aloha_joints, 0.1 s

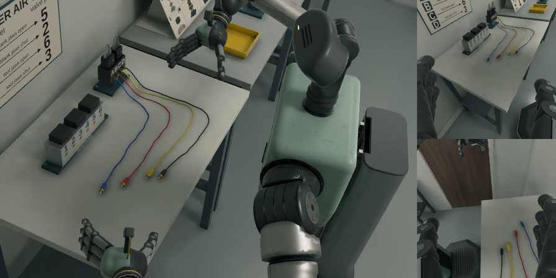R joints -25 70 52 128 -67 50 153, 371 -253 389, 14 91 -38, 98 -17 -4, 126, tips 0 -75 145, 23 74 147, 0 74 147, -23 74 147. L joints -37 60 54 130 -61 36 137, 400 289 319, 39 -84 -37, -92 -35 -18, 126, tips 0 76 145, 23 -74 147, 0 -74 147, -23 -74 147. Torso joints 811. Base. Camera 176 952 1333, 7 -71 -70, -97 -22 12
[-0.654, 1.044, 0.948, 2.262, -1.066, 0.625, 2.394, 1.00, 0.000, 0.076, 0.145, 0.023, -0.074, 0.147, 0.000, -0.074, 0.147, -0.023, -0.074, 0.147, -0.436, 1.214, 0.906, 2.238, -1.172, 0.876, 2.674, 1.00, 0.000, -0.075, 0.145, 0.023, 0.074, 0.147, 0.000, 0.074, 0.147, -0.023, 0.074, 0.147, 0.811, 0.000, 0.000, 0.000]

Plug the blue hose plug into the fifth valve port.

[-0.652, 1.044, 0.947, 2.270, -1.064, 0.619, 2.401, 1.00, 0.000, 0.076, 0.145, 0.023, -0.074, 0.147, 0.000, -0.074, 0.147, -0.023, -0.074, 0.147, -0.440, 1.211, 0.910, 2.233, -1.180, 0.880, 2.664, 1.00, 0.000, -0.075, 0.145, 0.023, 0.074, 0.147, 0.000, 0.074, 0.147, -0.023, 0.074, 0.147, 0.811, 0.002, 0.010, 0.003]
